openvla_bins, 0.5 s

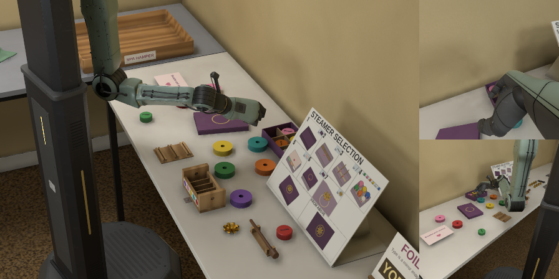R 142 -90 2460, 16 22 96, 98 12 -19, 38, tips 19 17 149, 20 95 150, 8 52 90, -13 49 79. Base. Camera 1390, 0 -83 -55

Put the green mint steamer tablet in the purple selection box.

36 122 143 130 105 113 84 128 128 128 128 128 128 128 128 128 128 128 128 128 128 128
